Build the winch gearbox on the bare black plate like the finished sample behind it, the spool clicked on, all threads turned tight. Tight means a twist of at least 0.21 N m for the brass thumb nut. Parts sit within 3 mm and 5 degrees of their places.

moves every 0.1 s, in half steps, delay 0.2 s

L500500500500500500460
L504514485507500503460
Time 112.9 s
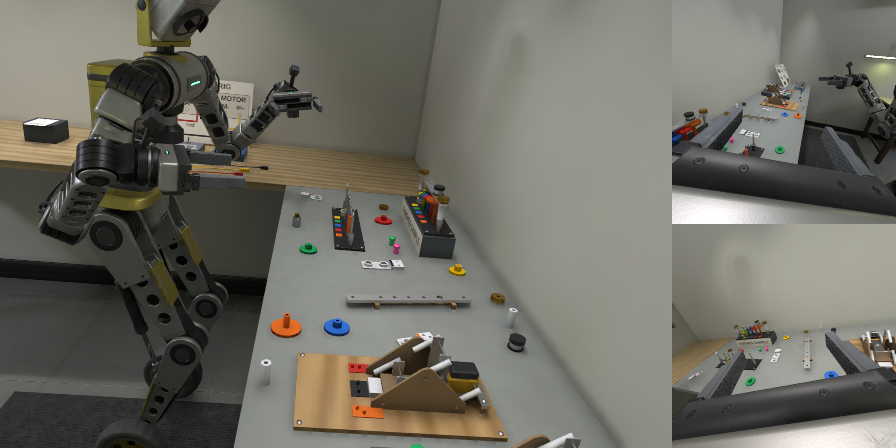C522 R468564457592507538538504408110e379605478 L484558593528507404405514473110e421605663

L510536461517500507460
L516548442525502512460
L519554433529502514467
L517562441532502514500
L512570458531500513500
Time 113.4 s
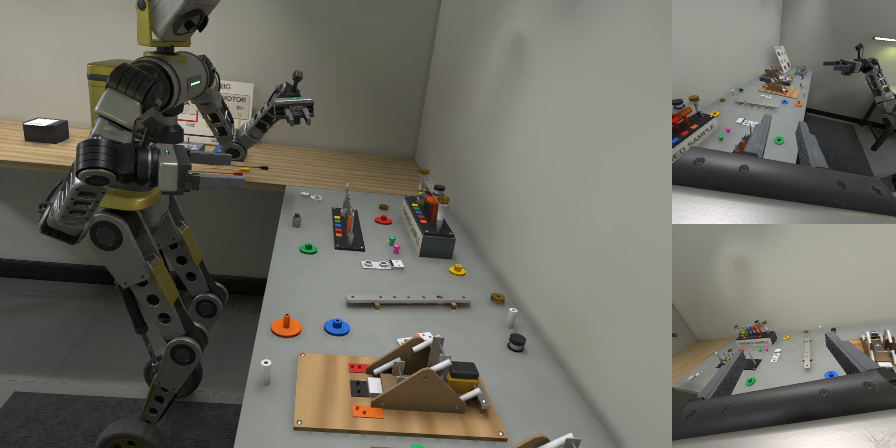C522 R468564457592507538538504408110e379605478 L486566583526522406404512476032e426604663

L505582477531500513500e516498488
L502596489532502514500
L499606496534502513500
L500610500534502513500
L498610501534502513500
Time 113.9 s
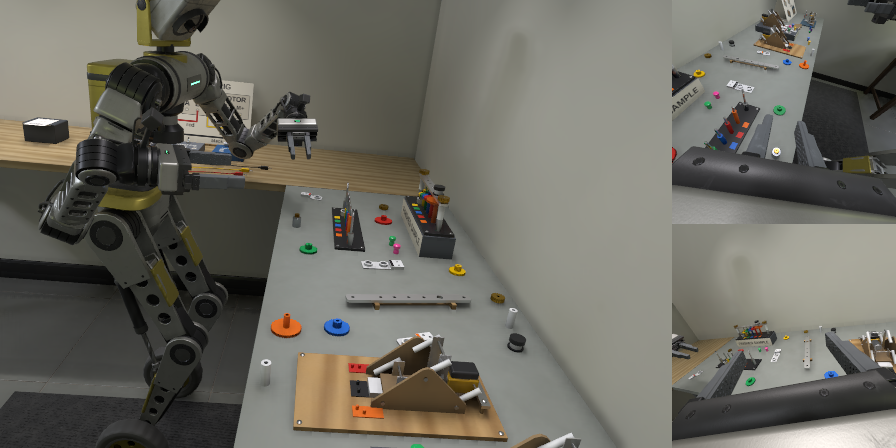C522 R468564457592507538538503408110e379605478 L489589575520552417402506480032e434601661

L498606501534502513500
L498584501527500510500
L498554501517500507500e502508486
L500526500
L500508500503500500500
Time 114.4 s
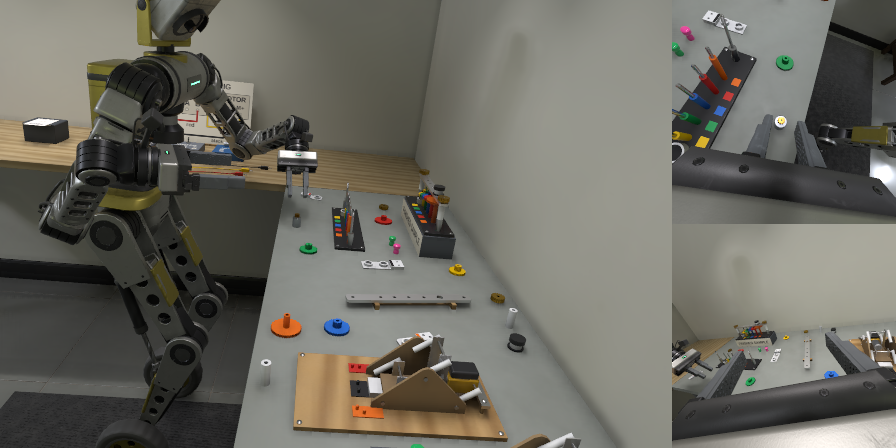C522 R468564457592507538538504408110e379605478 L488615575512575435402500482032e436601659

hold
hold
L500500500
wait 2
L504516485500500500488
L508530473
L506530474
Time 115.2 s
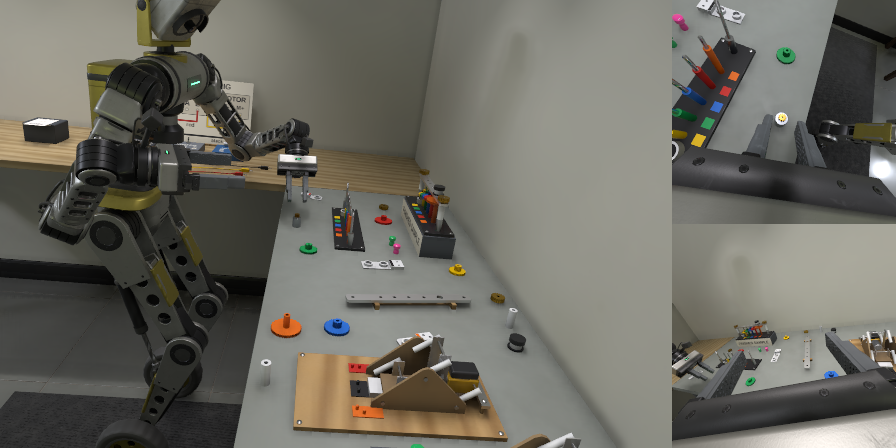C522 R468564457592507538538504408110e379605478 L488617575511577437402500482032e436602658

L503524483
L500522490
L503518493
L502512496
hold
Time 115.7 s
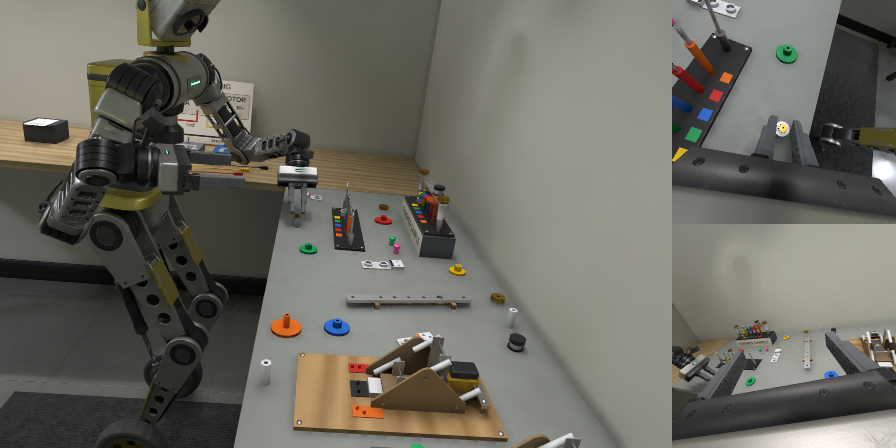C522 R468564457592507538538504408110e379605478 L490625569511577437402500482020e436605654

hold
L500502500500500500480
hold
hold
hold
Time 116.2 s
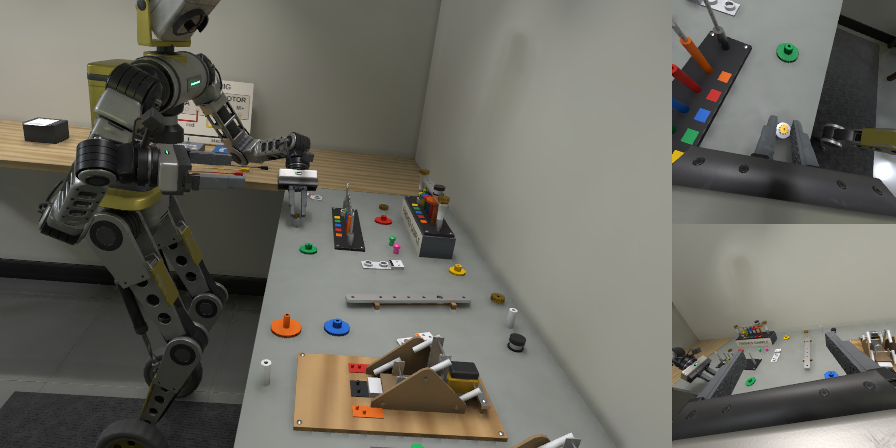C522 R468564457592507538538504408110e379605478 L490626569511576436402500482015e435605653

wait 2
L500476500
L506450501501498502500
L525436507500486500500
L542434512500474500500
L553432516500468500500
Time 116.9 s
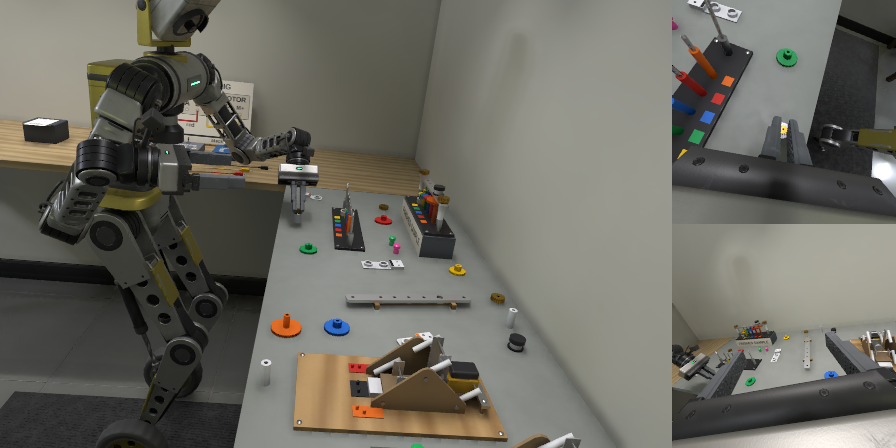C522 R468564457592507538538504408110e379605478 L490621569512577437402500482010e438604653

L559434517500466500500e536484482
L558442516500466500500e534486479
L558452516500466500500
L565464520500466500500
L570476526500468500500
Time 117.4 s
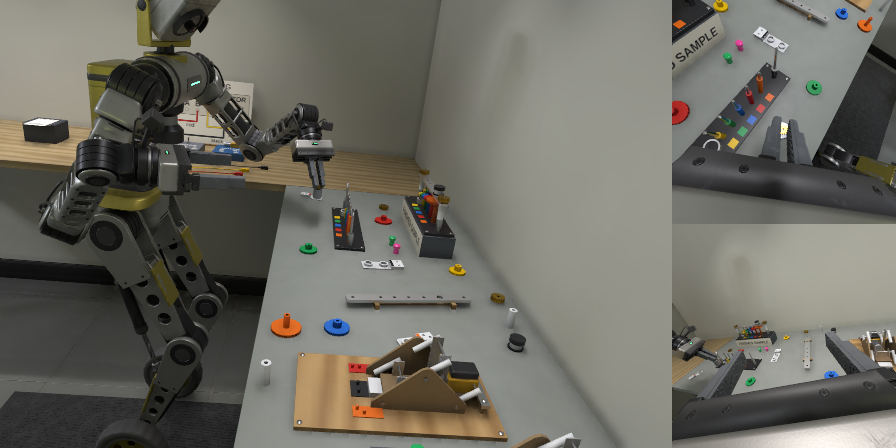C522 R468564457592507538538504408110e379605478 L506602573531577444413499451010e449598649

L547488543500468497500
L517498562500466497500
L496514571500464500500e460518530
L490528569500464500500e452524529
L492550555500466500500e449526521
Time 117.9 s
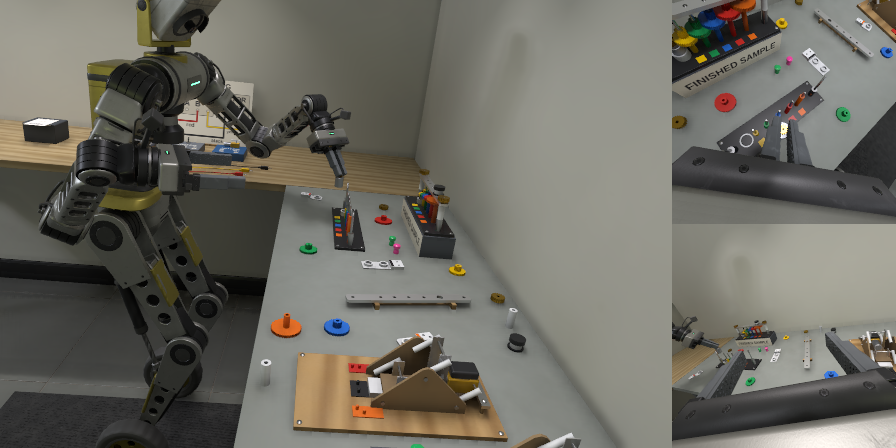C522 R468564457592507538538504408110e379605478 L517598583546577455430500428010e450596650

L496564539500470500500
L498556521500480500500
L499540508
L501522502501498502500
hold
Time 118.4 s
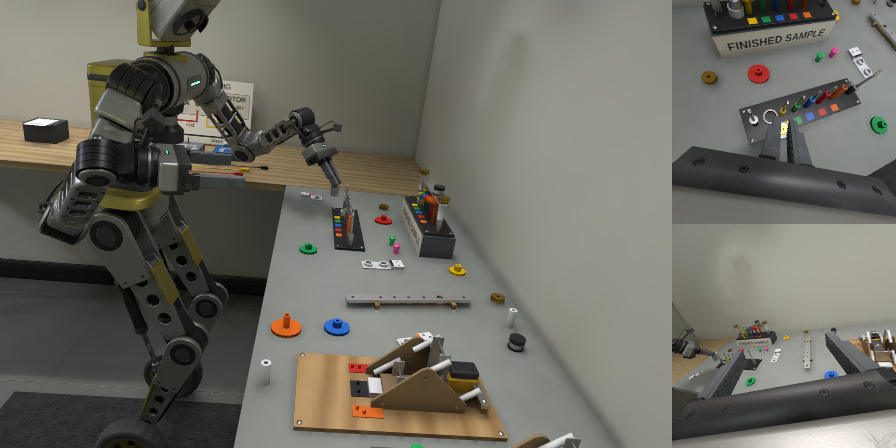C522 R468564457592507538538504408110e379605478 L516610597557576470453499412010e437603655

L499500498
hold
hold
hold
hold
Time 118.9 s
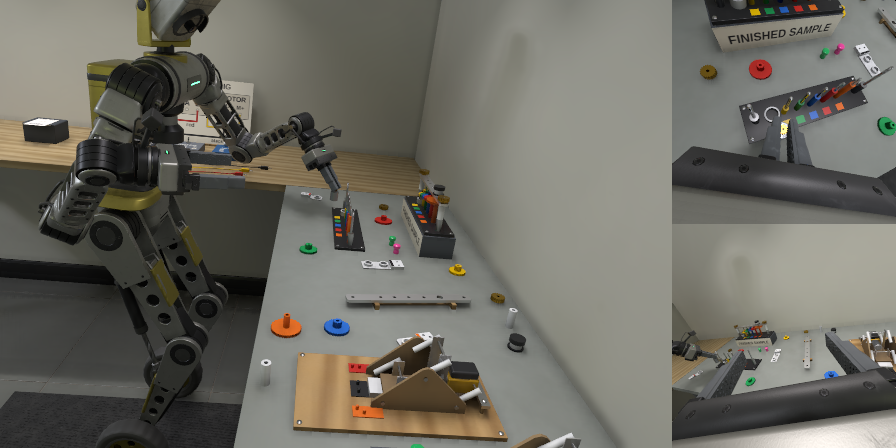C522 R468564457592507538538504408110e379605478 L516613597557577470454500411010e436604655

L510500500
L520502501
L529502499
L532504500
L527506500
L524506500
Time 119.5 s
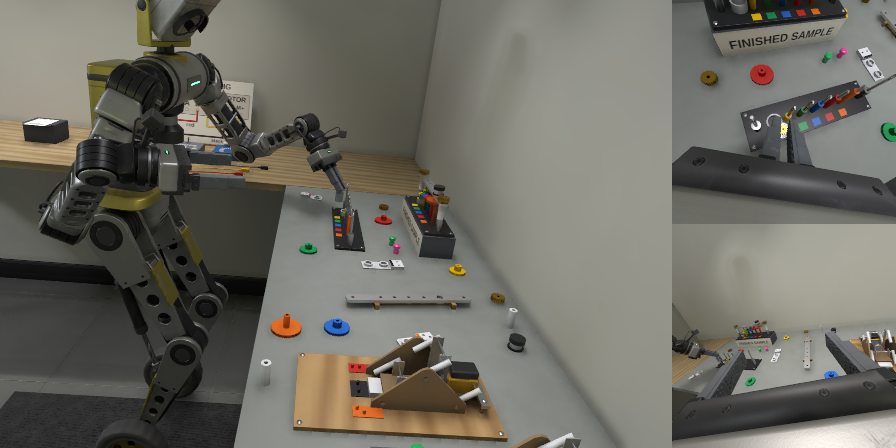C522 R468564457592507538538504408110e379605478 L521614597556577470454499411010e438603654

L517508500
L510510500
L506512501
L503516500
L500516500
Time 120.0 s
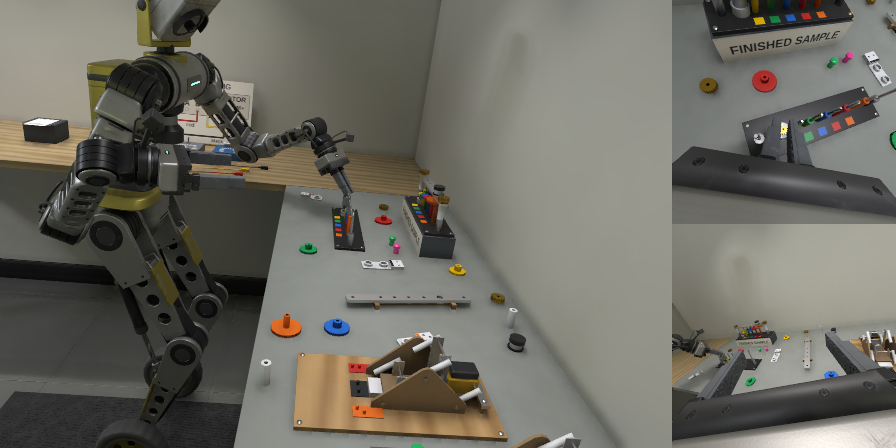C522 R468564457592507538538504408110e379605478 L526616597557577470454499411010e441602653

L500516500
L500516500
L500516500
L500510500
L500506500
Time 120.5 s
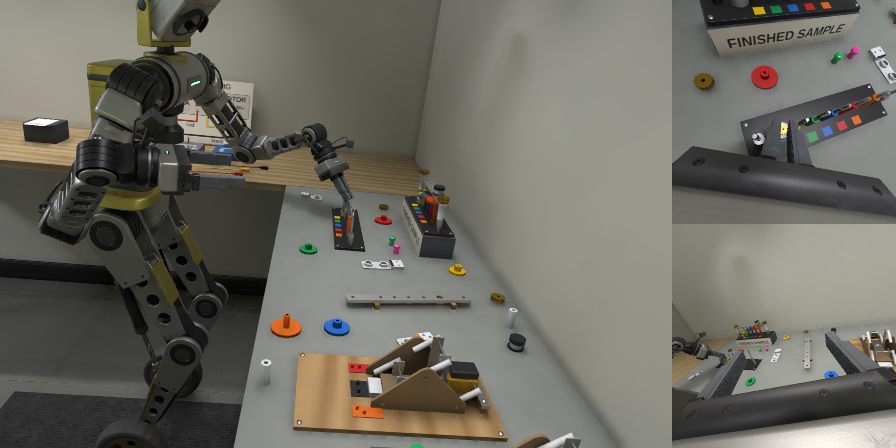C522 R468564457592507538538504408110e379605478 L526620597557577470454499411010e440603652

hold
hold
hold
L500508500
L500516500
L500512500
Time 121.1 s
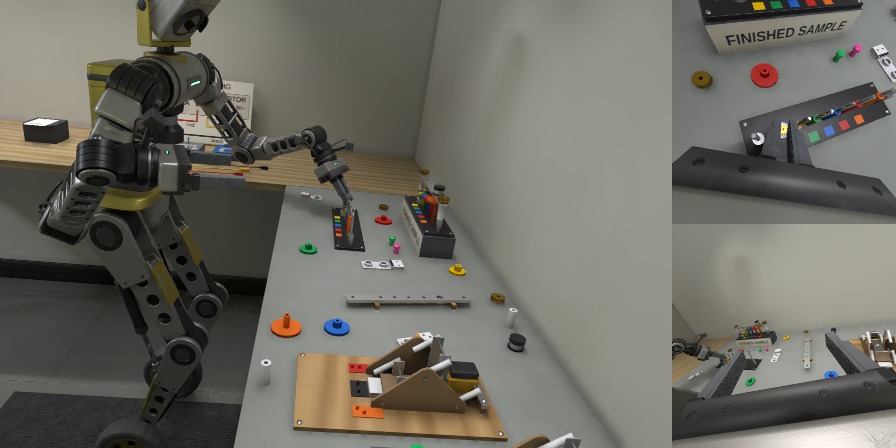C522 R468564457592507538538504408110e379605478 L526622597557577470454500411010e439603652

hold
hold
L498500501500500500510
L500500500500500500507
L500500500
hold
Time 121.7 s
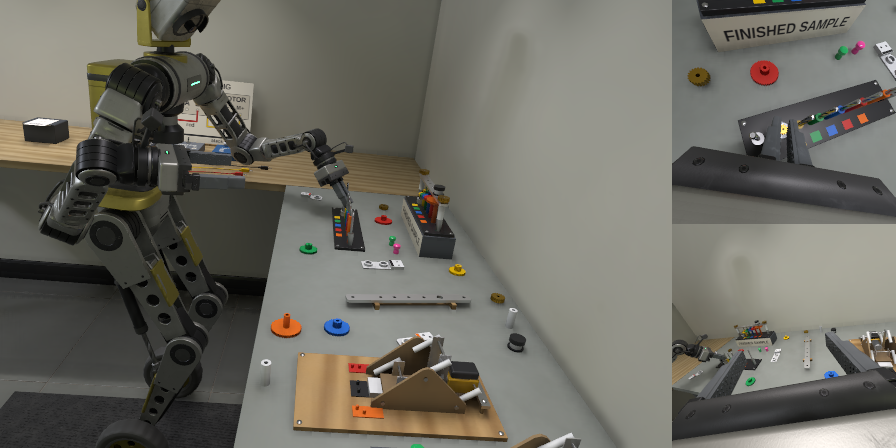C522 R468564457592507538538504408110e379605478 L526624597557577470454500411018e438604652

hold
hold
R510530473495508511460 L486482508
R521560443492514520460 L472464515
R525572431491518526460 L468456517
R527574427489520530469 L469456519
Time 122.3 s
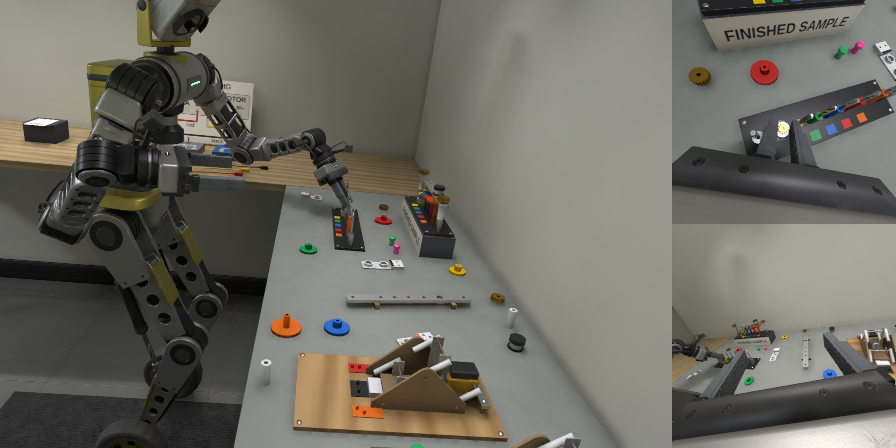C522 R469567455593511536536503407089e379605478 L525622597557577470454500411017e438604653

R526576426491520529500 L473454524499498498500e488496518
R526578426492518527500 L477454533499494496500
R525580424494518529500 L486450554499486496500
R525580424495520531500 L494444575498480494500
R524578427496520530500 L497440583496478491500
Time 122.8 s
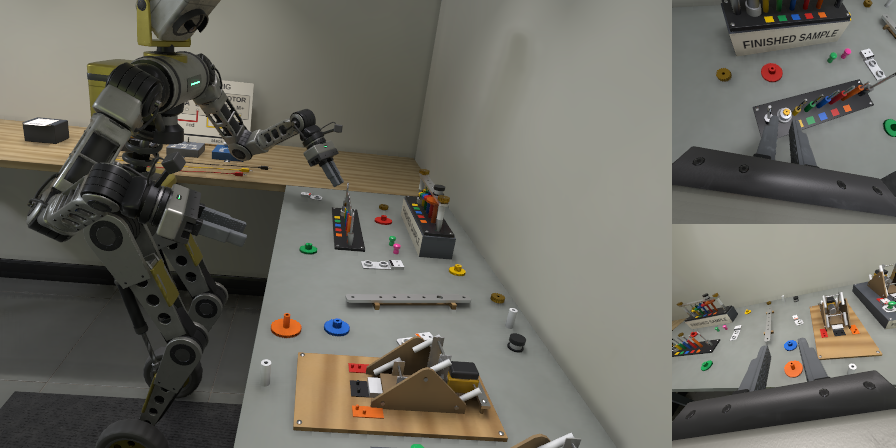C522 R476587435591537518519502402039e379599470 L516610604559576471456500410017e434602660

R523574428497520527500 L498440584496478491500
R521574426496520530500 L498440584497476492500
R523572428499520530500 L497440586499476491500
R517556444499516523500 L497440586499478491500e484482529
R511538463499512516500 L497440586499478491500e487484524
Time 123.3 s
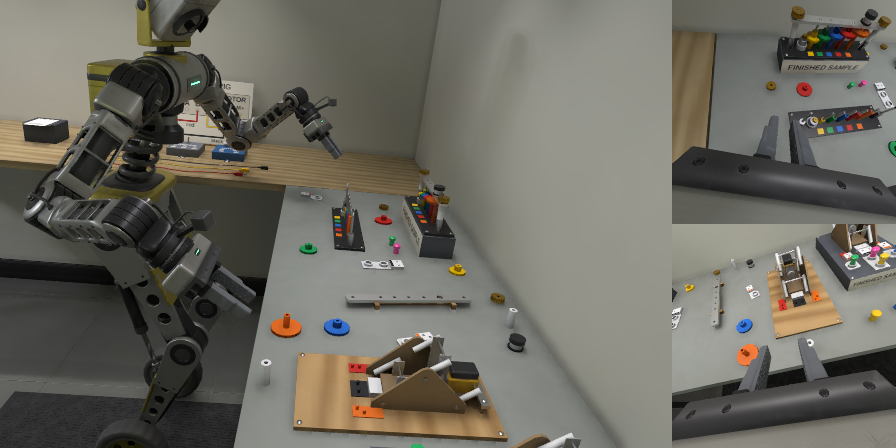C522 R483609415579561501500501400039e386592459 L515593626569570482476500403017e430597670

R506518481 L497440583500478490500
L496444578500478490500
L498458563500482493500
L499472540499488496500
L499486520
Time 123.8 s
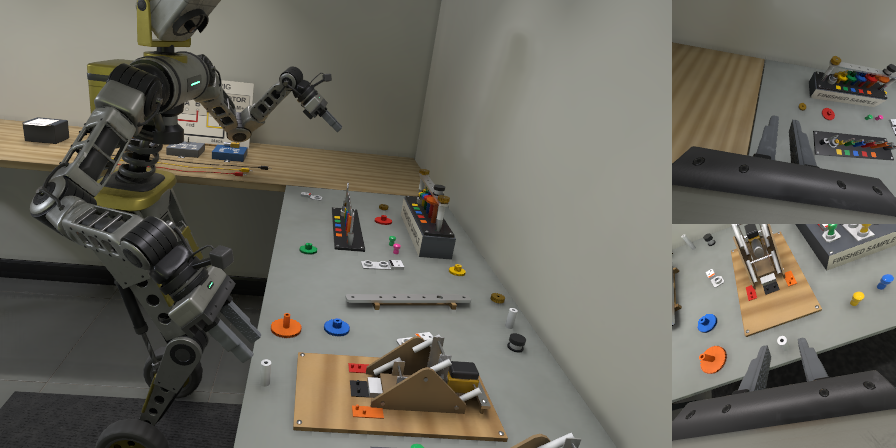C522 R486618406571571494492500400039e392588455 L514577649577563497497500400017e426591678

hold
hold
hold
hold
R518518502498500501488
R534532503
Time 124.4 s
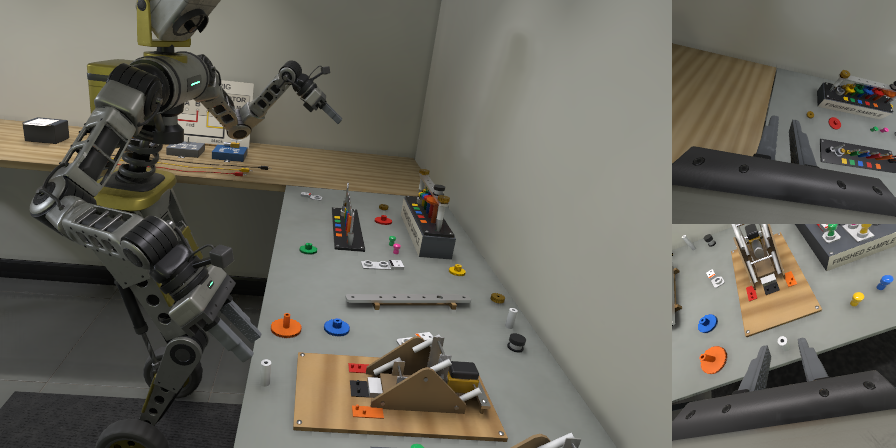C522 R486618406571570494491500400039e392588455 L514573655579562501502500400017e425590679

R531532503
R520526501e523510505
R513524501
R510520500
R504512499
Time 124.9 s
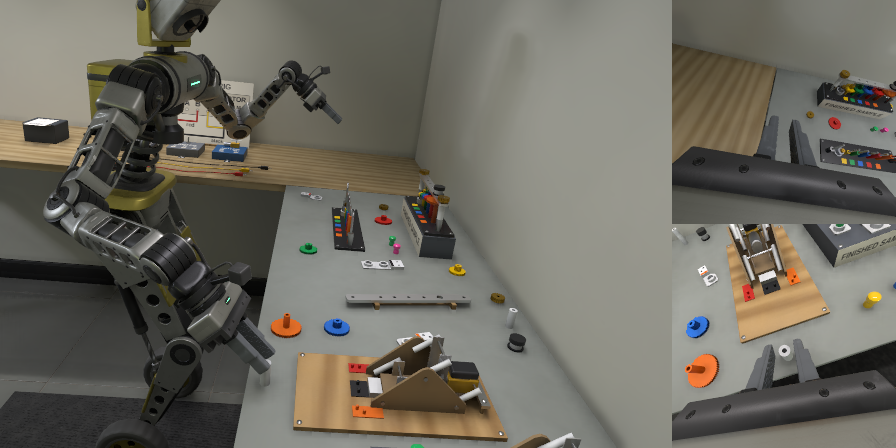C522 R492625406570571494492500400027e397590455 L514573655579562501502500400017e425590679

hold
hold
R500500500501500502473
hold
hold
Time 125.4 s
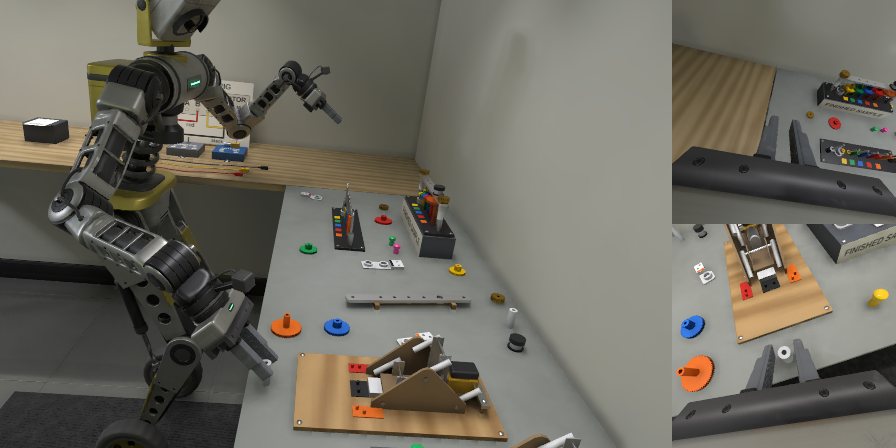C522 R493627406570571494491500400027e399591456 L514573655579562501502500400017e425590679

hold
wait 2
R501474504
R504452512500498500500
R511456544500492500500
R521470578500484500500
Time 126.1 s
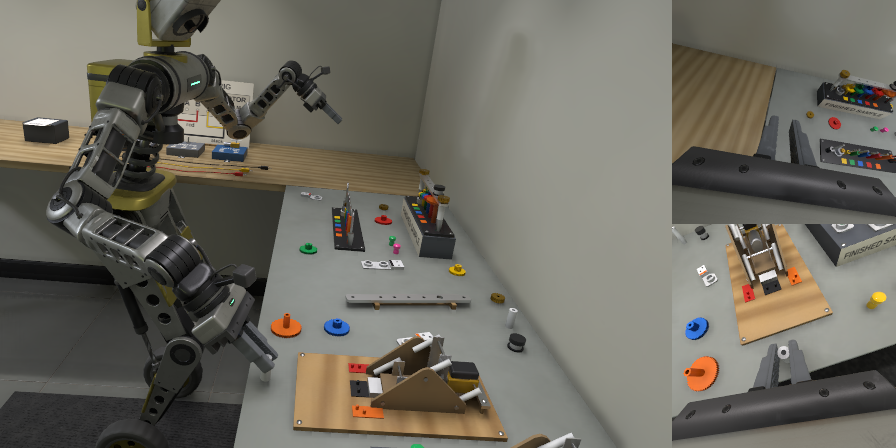C522 R493624407570571494492500400015e398590455 L514573655579562501502500400017e425590679

R526478596500480500500
R528480602502480499500e498514511
R528482605502480499500
R528480605502480499500
R527480604500480500500
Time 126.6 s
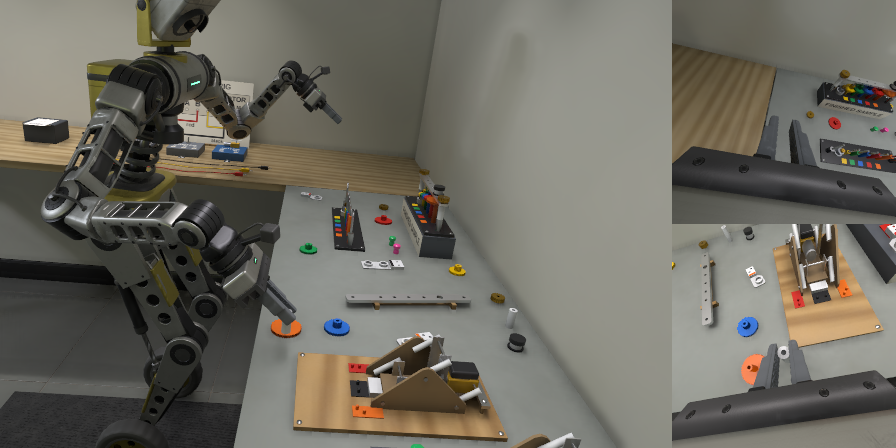C522 R499616430570571505507500400015e396590456 L514573655579562501502500400017e425590679

R527480604500478500500
R527480604500478500500
R527480604502480499500e530508504
R527480604502482499500e536510506
R527482604500480500500e542506507
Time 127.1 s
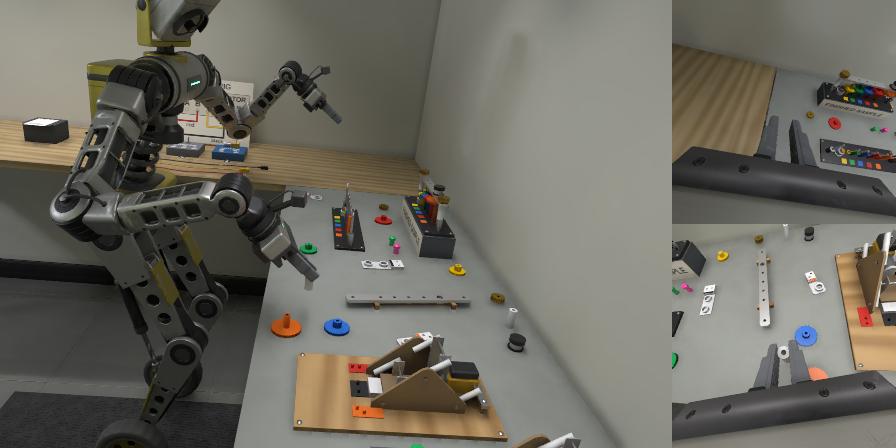C522 R506611459568571518526499403015e399591456 L514573655579562501502500400017e425590679

R527482604500480500500
R527480604502480499500
R527480604500480500500
R527480604500480500500
R527480604502480499500e565512533
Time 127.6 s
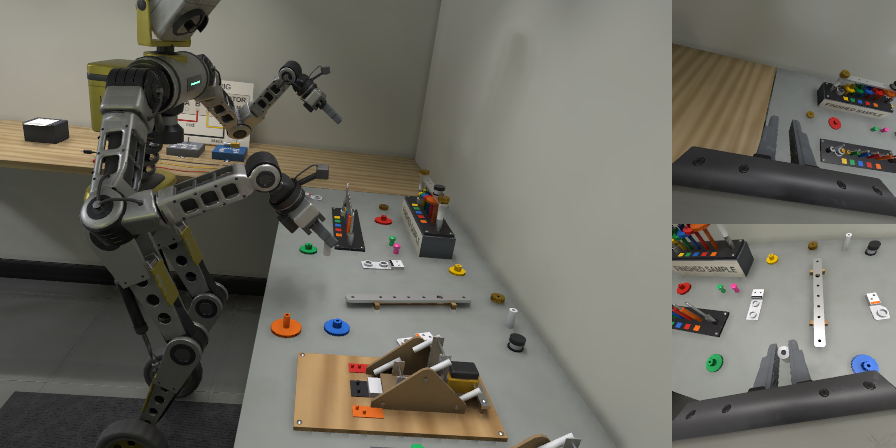C522 R514605488564571530543500410015e411593458 L514573655579562501502500400017e425590679

R525480602502480499500e566514539
R525480602500480500500e569508542
R524480603500480500500e568504545
R524480603500480500500
R525480602500480500500
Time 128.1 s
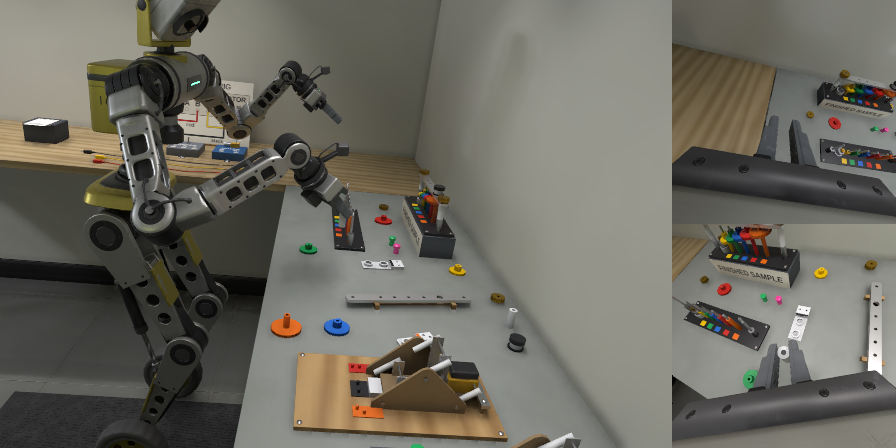C522 R521600516557571542560500420015e430595467 L514573655579562501502500400017e425590679

R526480599500482500500
R521484593502482499500
R513500564502488499500
R509514533500494500500
R504512512
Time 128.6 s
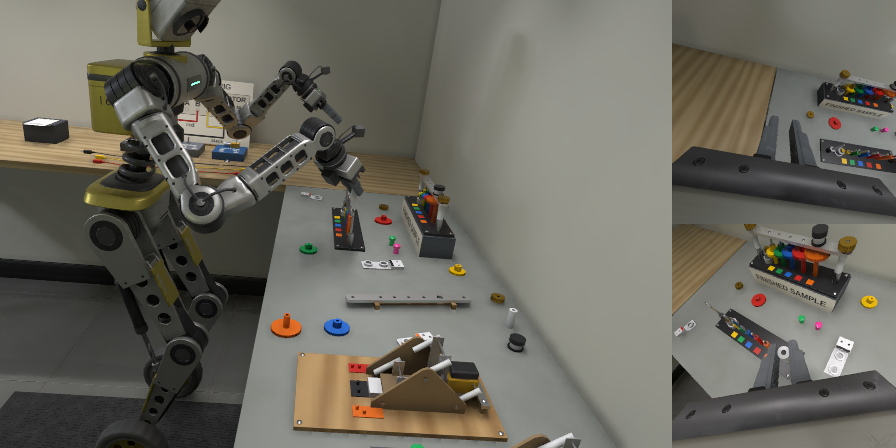C522 R527595543548571551573500432015e447593481 L514573655579562501502500400017e425590679

hold
hold
hold
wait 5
R500514500
R500528500e486514505
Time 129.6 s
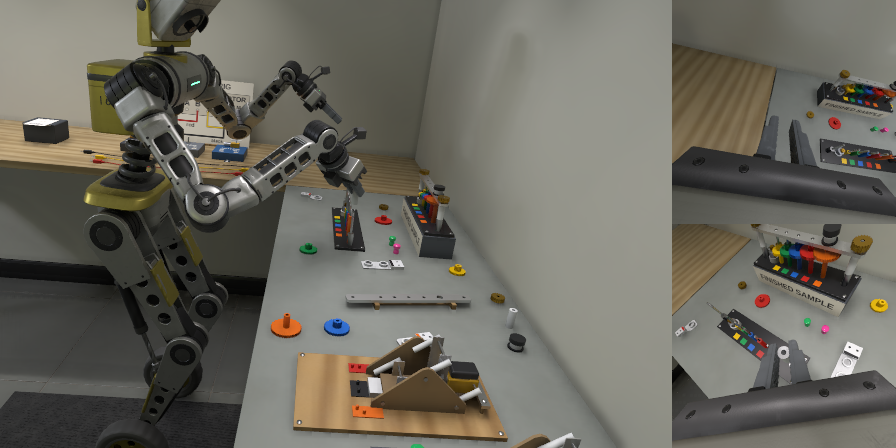C522 R528597546548571552574500433015e449594484 L514573655579562501502500400017e425590679

R502528499
R500520500
R499514498
R499508498
hold
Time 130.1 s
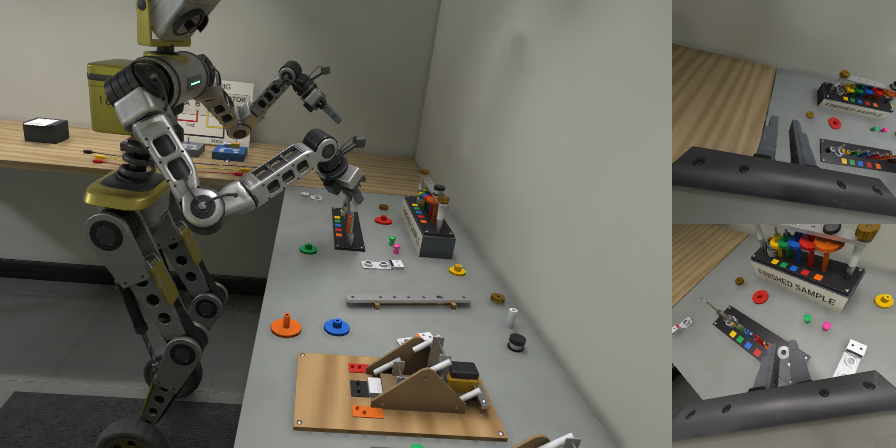C522 R528603546548571552574500433015e446596484 L514573655579562501502500400017e425590679

hold
hold
R500510500
R500522500
R500532500
R500536500
